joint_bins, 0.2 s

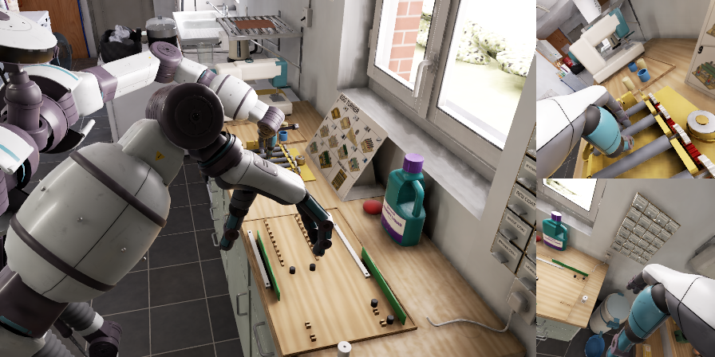R joints 97 72 -46 112 78 -94 34, 621 -424 479, 0 0 -100, 100 0 0, 119, tips 21 -14 152, 30 130 154, 6 130 155. L joints 110 64 -120 83 60 -88 129, 661 675 46, -2 9 -100, 21 -97 -9, 18, tips 22 -39 153, 30 -77 155, 6 -77 155. Torso joints 522. Base. Camera 587 -962 922, 4 85 -52, 100 -4 1

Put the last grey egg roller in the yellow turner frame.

128 128 128 128 128 128 128 255 128 128 128 128 128 128 128 128 128 128 128 128 128 128 128 128 53 128 131 128 128 124 128 128 124 128 128 128 128 128
